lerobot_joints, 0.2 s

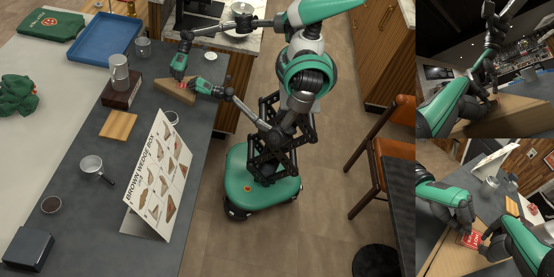R joints 69 23 -68 65 90 -64 -44, 569 -26 952, -1 -1 -100, 23 97 -1, 3, tips 15 34 124, 16 59 125, 6 44 75, -10 40 66, -22 39 60. L joints 6 13 -40 102 -67 -31 93, 523 -8 937, 75 -30 -59, -64 -9 -76, 0, tips 16 -40 123, 17 -51 125, 7 -45 63, -11 -43 56, -22 -42 51. Torso joints 330. Base. Camera 406 1292 2096, -1 -64 -77, -99 -11 10
{"right_j1.pos": 69.1, "right_j2.pos": 22.6, "right_j3.pos": -67.6, "right_j4.pos": 64.9, "right_j5.pos": 89.7, "right_j6.pos": -64.5, "right_j7.pos": -44.1, "right_grip.pos": 3, "right_thumb_x.pos": 15.3, "right_thumb_y.pos": 33.9, "right_thumb_z.pos": 124.0, "right_index_x.pos": 15.6, "right_index_y.pos": 59.5, "right_index_z.pos": 125.3, "right_middle_x.pos": 6.4, "right_middle_y.pos": 43.5, "right_middle_z.pos": 74.7, "right_ring_x.pos": -9.9, "right_ring_y.pos": 40.5, "right_ring_z.pos": 66.0, "right_little_x.pos": -21.5, "right_little_y.pos": 39.1, "right_little_z.pos": 59.9, "left_j1.pos": 6.1, "left_j2.pos": 13.4, "left_j3.pos": -40.3, "left_j4.pos": 101.8, "left_j5.pos": -67.0, "left_j6.pos": -31.5, "left_j7.pos": 93.0, "left_grip.pos": 0, "left_thumb_x.pos": 16.0, "left_thumb_y.pos": -40.5, "left_thumb_z.pos": 123.4, "left_index_x.pos": 16.7, "left_index_y.pos": -51.2, "left_index_z.pos": 124.9, "left_middle_x.pos": 6.6, "left_middle_y.pos": -44.9, "left_middle_z.pos": 62.8, "left_ring_x.pos": -10.5, "left_ring_y.pos": -42.6, "left_ring_z.pos": 55.8, "left_little_x.pos": -21.9, "left_little_y.pos": -42.1, "left_little_z.pos": 51.0, "t1.pos": 330.0, "forward.pos": 0.0, "left.pos": 0.0, "turn_left.pos": 0.0}

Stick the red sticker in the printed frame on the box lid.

{"right_j1.pos": 67.8, "right_j2.pos": 21.9, "right_j3.pos": -67.8, "right_j4.pos": 63.7, "right_j5.pos": 89.1, "right_j6.pos": -63.2, "right_j7.pos": -45.3, "right_grip.pos": 3, "right_thumb_x.pos": 15.4, "right_thumb_y.pos": 33.7, "right_thumb_z.pos": 124.0, "right_index_x.pos": 15.5, "right_index_y.pos": 59.6, "right_index_z.pos": 125.0, "right_middle_x.pos": 6.3, "right_middle_y.pos": 43.4, "right_middle_z.pos": 74.7, "right_ring_x.pos": -10.2, "right_ring_y.pos": 39.9, "right_ring_z.pos": 66.3, "right_little_x.pos": -21.3, "right_little_y.pos": 39.1, "right_little_z.pos": 60.0, "left_j1.pos": 6.1, "left_j2.pos": 13.5, "left_j3.pos": -40.3, "left_j4.pos": 101.9, "left_j5.pos": -66.9, "left_j6.pos": -31.5, "left_j7.pos": 93.0, "left_grip.pos": 0, "left_thumb_x.pos": 19.2, "left_thumb_y.pos": -49.5, "left_thumb_z.pos": 120.4, "left_index_x.pos": 18.2, "left_index_y.pos": -42.8, "left_index_z.pos": 121.1, "left_middle_x.pos": 6.6, "left_middle_y.pos": -44.9, "left_middle_z.pos": 63.2, "left_ring_x.pos": -10.7, "left_ring_y.pos": -42.6, "left_ring_z.pos": 56.2, "left_little_x.pos": -21.0, "left_little_y.pos": -41.2, "left_little_z.pos": 51.7, "t1.pos": 330.0, "forward.pos": 0.0, "left.pos": -0.3, "turn_left.pos": 0.0}
